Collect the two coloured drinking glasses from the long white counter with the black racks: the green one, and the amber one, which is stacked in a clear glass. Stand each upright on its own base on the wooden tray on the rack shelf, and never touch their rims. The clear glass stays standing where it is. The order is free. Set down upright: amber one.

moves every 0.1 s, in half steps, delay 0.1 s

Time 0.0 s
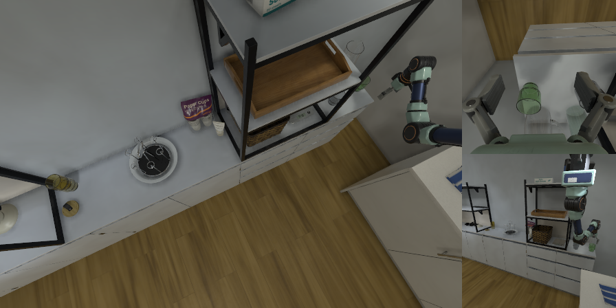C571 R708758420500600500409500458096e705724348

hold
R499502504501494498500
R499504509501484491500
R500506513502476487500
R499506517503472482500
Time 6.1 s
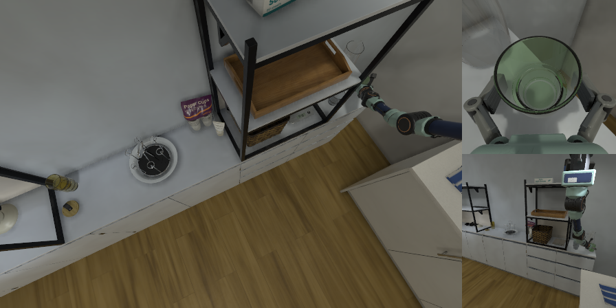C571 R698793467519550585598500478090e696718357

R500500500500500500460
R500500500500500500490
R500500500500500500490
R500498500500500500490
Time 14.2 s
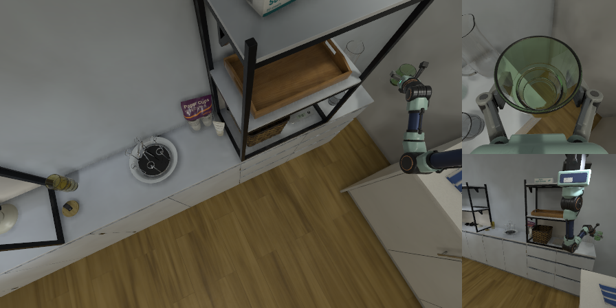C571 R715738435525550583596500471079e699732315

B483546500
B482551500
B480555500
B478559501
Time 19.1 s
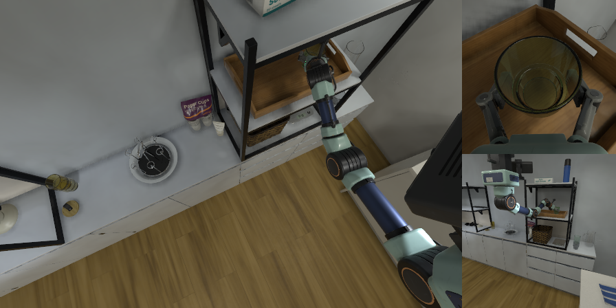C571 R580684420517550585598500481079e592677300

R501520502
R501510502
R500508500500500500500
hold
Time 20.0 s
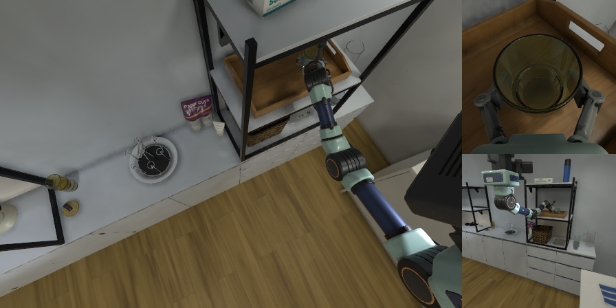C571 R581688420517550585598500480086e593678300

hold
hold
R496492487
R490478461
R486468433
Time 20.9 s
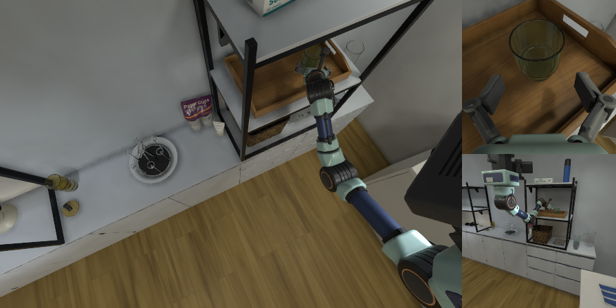C571 R577680402516550585598500481096e591692291

R489508395500496500500
R488514393498496499500
R485522396496494499500
R478530402493492498500
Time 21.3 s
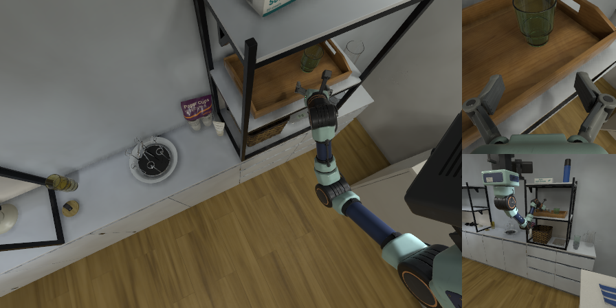C571 R575681378513550586599501485096e590706279

R471540406491488499500
R461550414487486500500
R455560422485482498500
R449566428482480497500
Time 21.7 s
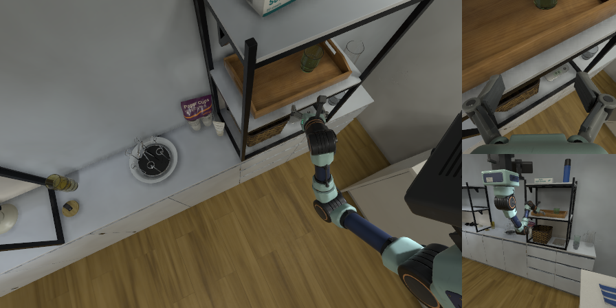C571 R569689358506555583600499493096e591716267

R446574433480478498500
R443576438479478498500
R444576440479478498500
R444576440479478500500
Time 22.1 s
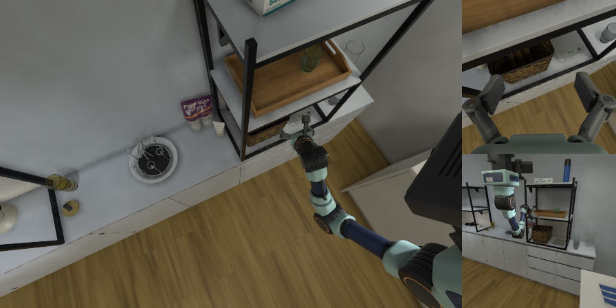C571 R558704344495565576600498509096e592722257

R446576441481478500500
R450568446481478500500
R454558453483480499500
R470540470489488499500
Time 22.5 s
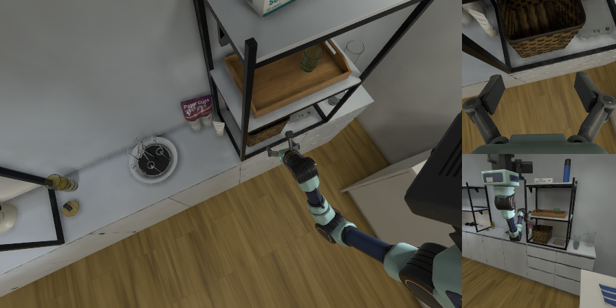C571 R546720331484575564597499525096e594725249

R487520485494494500500
hold
hold
hold
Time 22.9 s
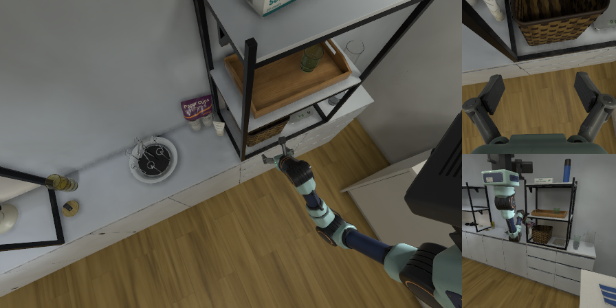C571 R542726327481579559595500531096e594726247

hold
hold
B501502500
B502506500
B503511500
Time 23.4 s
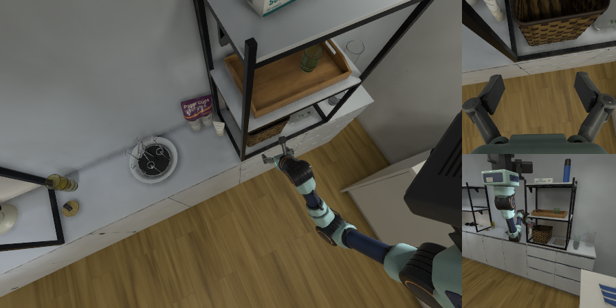C571 R542726327481579559595500531096e594726247

R498500499 B504516500
B506521500
B507525501
B508530501
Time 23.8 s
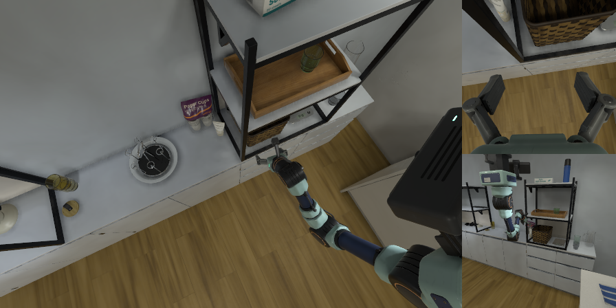C571 R534726326481579559595500531096e587726246

B509533500
B511538500
B512542501
B513545501
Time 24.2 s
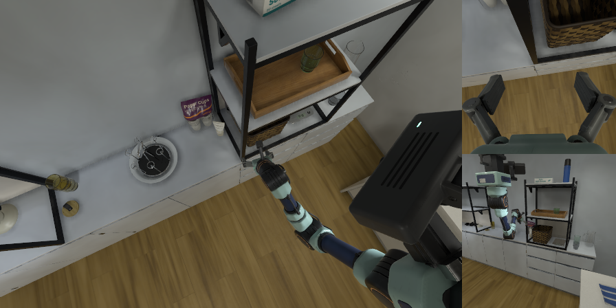C571 R518726323481579559595500531096e572726243

B514548501
B515552501
B515555501
B516559500
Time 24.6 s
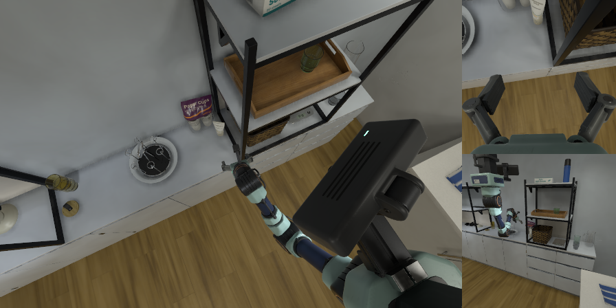C571 R492726318481579559595500531096e544726239

B517561500
B518563501
B518564501
B519567501
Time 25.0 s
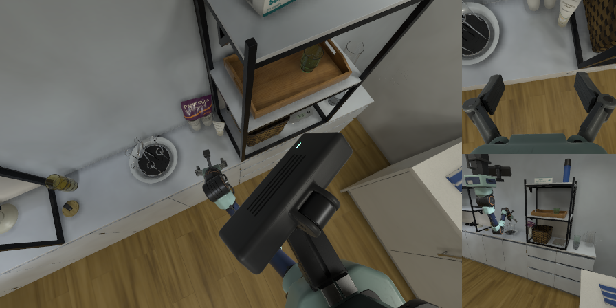C571 R468726314480579559595500531096e524726235

B520570501
B520571501
B520572501
B520571501
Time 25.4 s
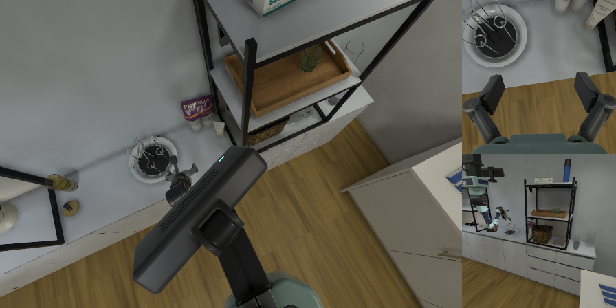C571 R436726308480579559595500532096e493726230

B520572501
B520573501
B520571501
B520572501
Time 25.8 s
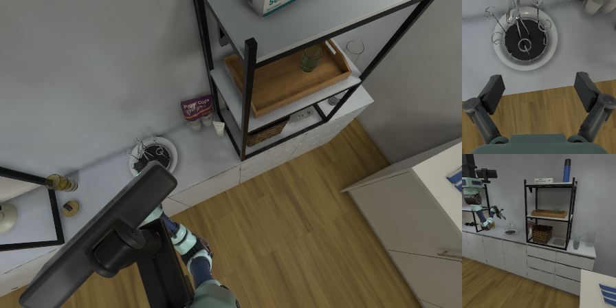C571 R404726302480579559595500532096e461726224

B520572501
B520571501
B519569501
B519566501
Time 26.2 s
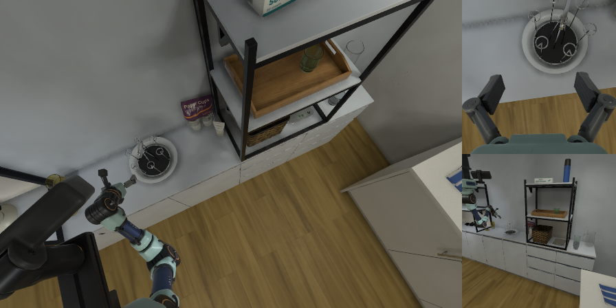C571 R372726296480579559595500532096e429726218

B518564501
B517562501
B517560501
B516557501
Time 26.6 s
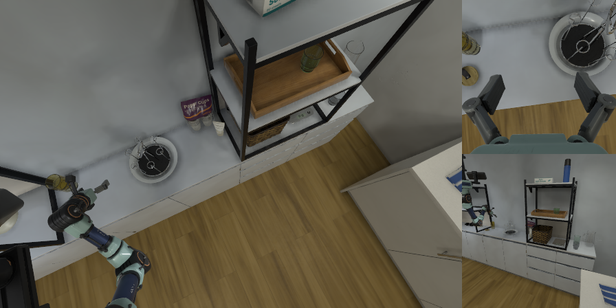C571 R343726291480579558595500532096e400726212

B515552501
B514550501
B513546500
B512543500
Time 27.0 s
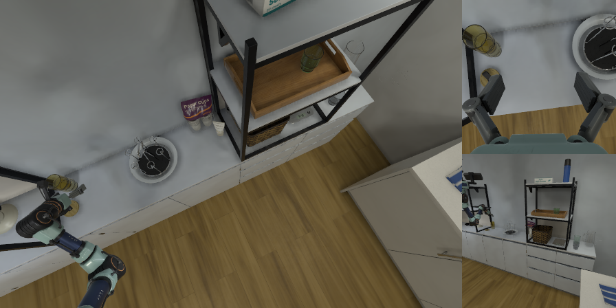C571 R320726286480579558595500533096e376726208

B511540501
B510535501
B509530500
B508527500
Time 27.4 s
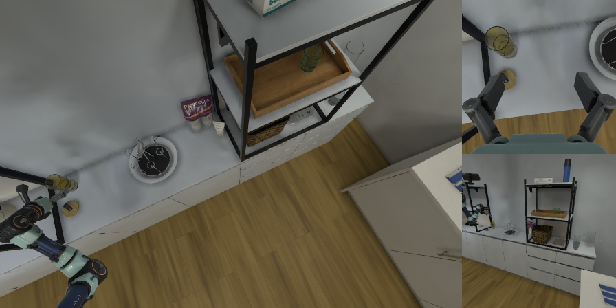C571 R301726283480579558594500533096e355726204

B506523500
B504518500
B503513500
B503508501
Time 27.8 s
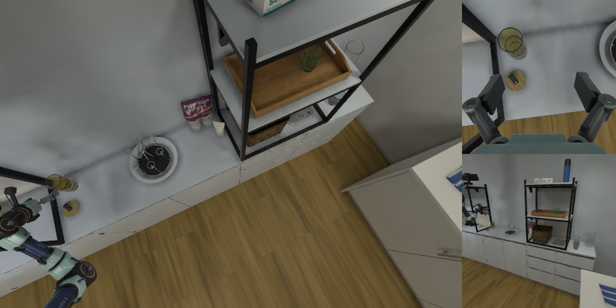C571 R293726281480579558594500533096e348726202

hold
hold
hold
R486524509507496504500
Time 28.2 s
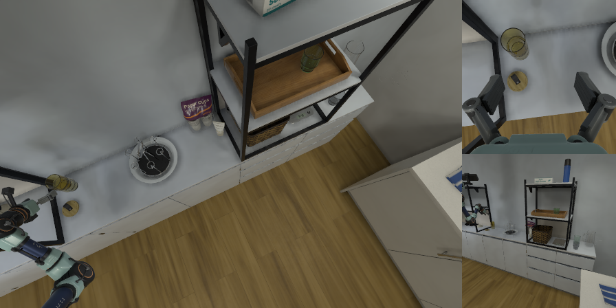C571 R292726281480579558594500533096e346726202

R470550518517492507500
R460570521522488510500
R453578525527484513500
R451582525527484513500
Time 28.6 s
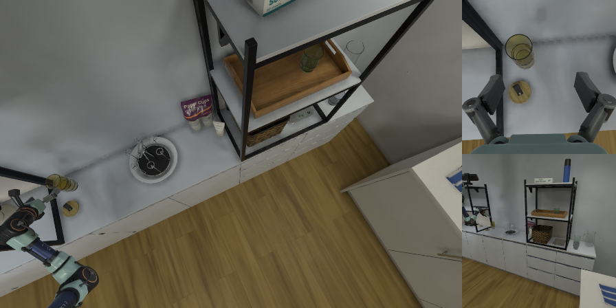C571 R285737285471570566592501539096e349728198

R451580524527484513500
R455574522525486513500
R465560517522488510500
R481532508
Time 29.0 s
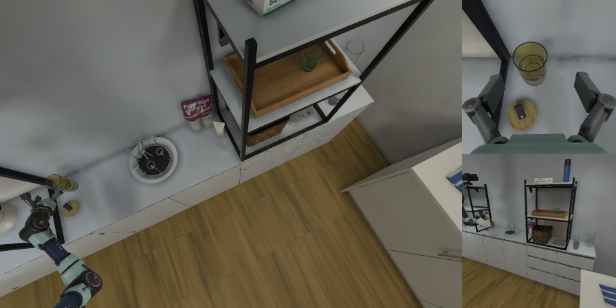C571 R275753290459554574588500548096e353730194

R494512500505496503500
R498502501
hold
R498504501
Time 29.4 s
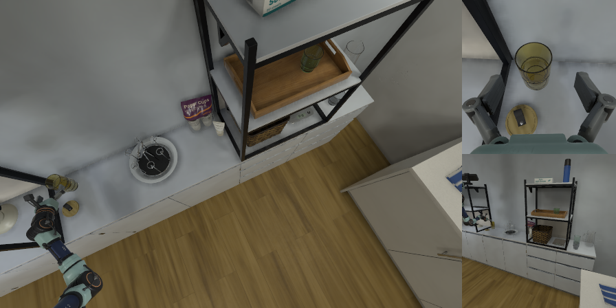C571 R273756291456550575586500551096e353730193

R491526505500502500500
R483548512500504500500
R472564523500506500500
R466572533500506500500
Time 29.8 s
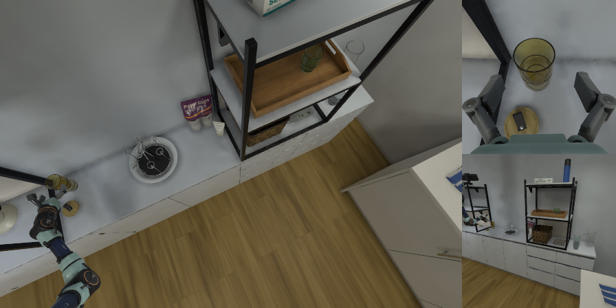C571 R271763293458550576587500549096e351729195

R465562542
R470546545
R477532541
R482518531
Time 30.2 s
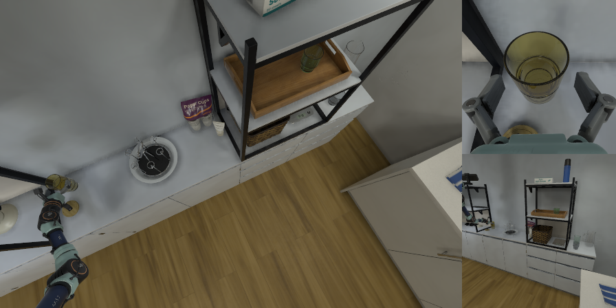C571 R264775302459550577588500547096e341723205

R488514522
R491510517
R495504510
R499502502
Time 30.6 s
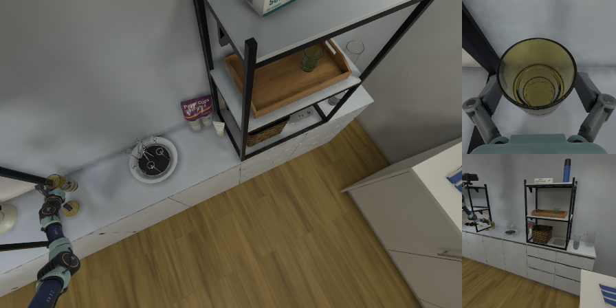C571 R261778307459550576588500547096e335718212

hold
hold
R500500500500502500460
R500500500500502500460
R500500500500500500460
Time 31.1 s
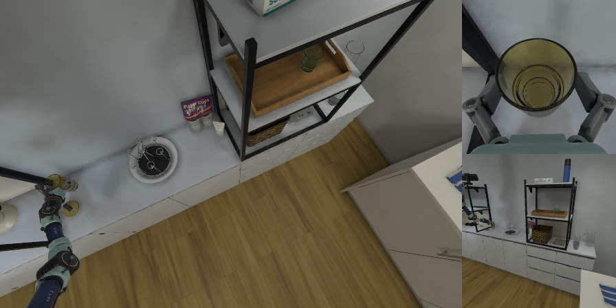C571 R261778307460550577589500547095e334717213

R500500500500500500460
R500500500500500500490
R500500500500500500490
R500498500500500500490
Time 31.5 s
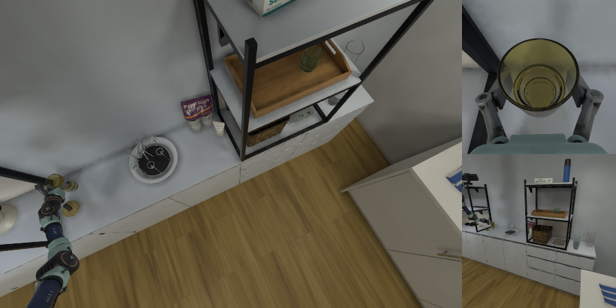C571 R261778307460550577589500546080e334717213

R500486500
R500470500
R501448502
R501430502
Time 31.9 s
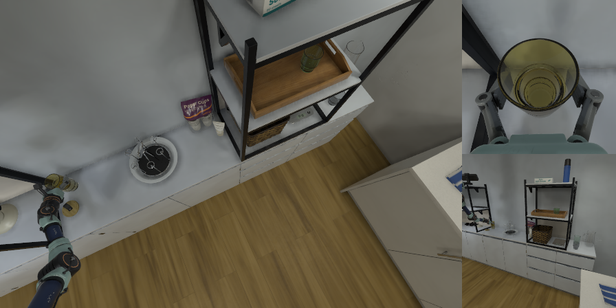C571 R261775307460550577589500546079e335719211

R506412500500502500500
R516402497500504500500
R537408493500510500500
R562420489502518499500
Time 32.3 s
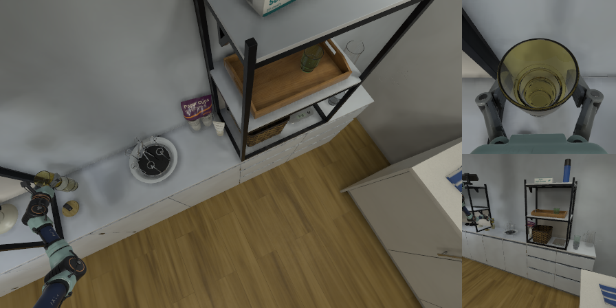C571 R263757306461551577589500545079e340722207

R579434486502524499500
R588440486502526499500
R591442484502526499500
R591442484500528500500
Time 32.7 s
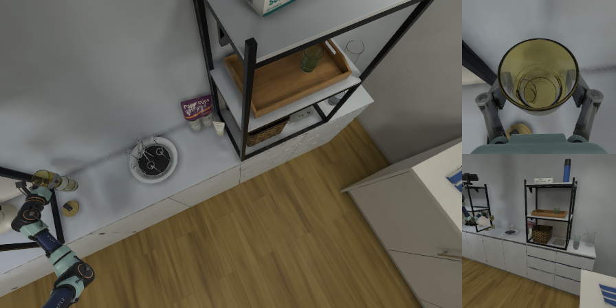C571 R279742303472551582595500532079e347727201

R593440484500528500500
R590442487502528499500
R591444484502528499500
R593442484500528500500
